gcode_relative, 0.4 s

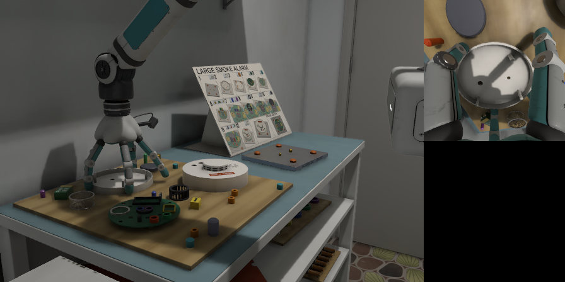R 725 -71 27, 0 0 -100, -22 98 0, 143, tips 0 -80 147, 99 -32 140, 47 64 147, -47 64 147, -99 -32 140. Base. Camera 187 655 326, 38 -90 -23, -92 -39 0

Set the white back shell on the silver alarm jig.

G91 G1 X-10.3 Y-9.4 Z40.3 A0.4 B0.2 C-2.5 S128.5
M100 (index) -3.3 1.7 2.3
M100 (little) 3.3 1.7 2.3
